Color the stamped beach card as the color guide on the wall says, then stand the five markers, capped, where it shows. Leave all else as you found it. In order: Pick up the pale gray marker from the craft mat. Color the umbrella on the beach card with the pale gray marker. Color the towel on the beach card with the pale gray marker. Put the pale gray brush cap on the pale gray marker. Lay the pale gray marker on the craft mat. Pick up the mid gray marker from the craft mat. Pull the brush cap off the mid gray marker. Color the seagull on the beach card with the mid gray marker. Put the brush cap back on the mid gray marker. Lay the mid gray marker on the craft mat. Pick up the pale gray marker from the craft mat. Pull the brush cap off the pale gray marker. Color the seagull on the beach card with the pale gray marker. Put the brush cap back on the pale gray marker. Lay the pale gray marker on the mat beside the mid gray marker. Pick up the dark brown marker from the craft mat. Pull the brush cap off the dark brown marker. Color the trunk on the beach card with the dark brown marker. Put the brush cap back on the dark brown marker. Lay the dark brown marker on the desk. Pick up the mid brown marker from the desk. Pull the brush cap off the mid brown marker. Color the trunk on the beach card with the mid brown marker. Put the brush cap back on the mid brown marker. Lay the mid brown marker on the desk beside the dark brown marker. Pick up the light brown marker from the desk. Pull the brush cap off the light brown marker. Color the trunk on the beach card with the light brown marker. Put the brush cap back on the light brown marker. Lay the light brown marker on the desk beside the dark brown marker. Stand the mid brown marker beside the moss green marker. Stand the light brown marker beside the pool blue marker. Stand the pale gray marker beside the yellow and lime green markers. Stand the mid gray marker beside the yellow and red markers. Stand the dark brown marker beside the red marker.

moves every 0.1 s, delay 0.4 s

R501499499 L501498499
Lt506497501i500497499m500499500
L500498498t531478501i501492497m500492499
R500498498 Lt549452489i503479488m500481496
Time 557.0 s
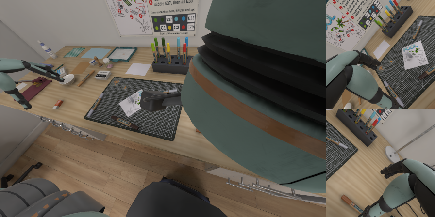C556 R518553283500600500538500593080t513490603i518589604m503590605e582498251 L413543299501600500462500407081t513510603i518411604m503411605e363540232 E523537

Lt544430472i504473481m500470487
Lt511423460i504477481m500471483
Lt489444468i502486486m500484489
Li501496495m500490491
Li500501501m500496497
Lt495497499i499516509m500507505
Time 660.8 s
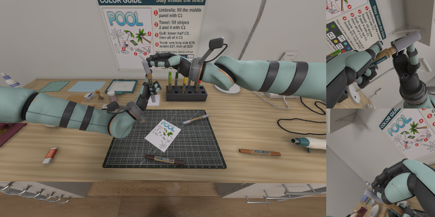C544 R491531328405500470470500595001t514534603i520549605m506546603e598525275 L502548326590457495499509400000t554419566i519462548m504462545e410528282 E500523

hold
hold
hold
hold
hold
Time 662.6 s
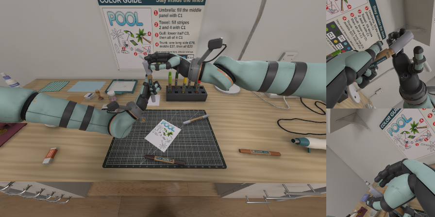C544 R491531328405500470470500595031t512517604i520561606m505561605e598525275 L502548326590457495499509400000t554419566i519462548m504463545e410528282 E500523

R498499498500500492500
R498499498500500491500
R498499498500500491500
R498499498500501493500
R499499499500501495500
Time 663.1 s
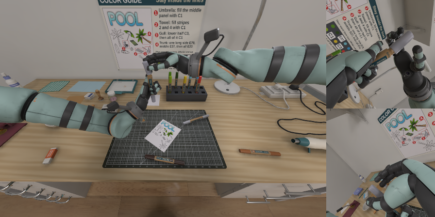C544 R490532328405512470470504595031t512517604i520561606m505561605e595515273 L502548326590457495499509400000t554419566i519462548m504463545e410528282 E500523

R500499499500500497500
hold
hold
Rt500504500i500496500m500498500
Rt500506500i500494500m500495500
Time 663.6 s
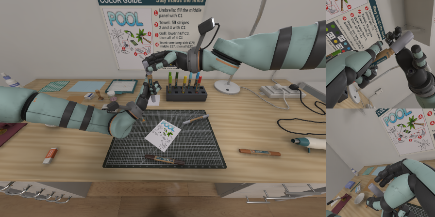C544 R489533328408524470471508595031t512517604i520561606m505561605e589504270 L502548326590457495499509400000t554419566i519462548m504463545e410528282 E500523

Ri500494500
Rt500505500i500493500m500495500
Rt500504500i500493500m500495500
Rt500504500i500493499m500495500
Rt500504500i500493499m500495500
Rt500504500i500494500m500495500
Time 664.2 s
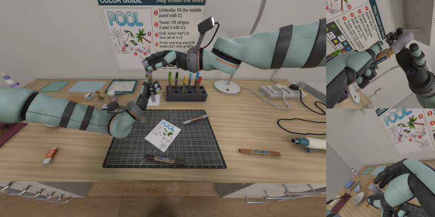C544 R489533327408525470471508595022t513522604i520556606m505558605e589503269 L502548326590457495499509400000t554419566i519462548m504463545e410528282 E500523

Rt500499500i499500500m500495500
Rt500502500i499499500m500499500
Rt501507498i499497499m500499499
Rt501512497i499495498m500497498
Rt501513496i499493497m500495497
